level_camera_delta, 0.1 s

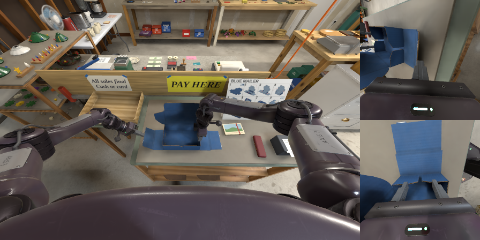R 125 681 362, 0 100 1, 0 1 -100, 64. L -247 709 374, 68 73 0, -73 68 0, 0. Base. Head 0 55. Camera 773, 0 82 57, 100 0 0

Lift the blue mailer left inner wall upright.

R501509499499500500501 L530495501500501490500 B500500500
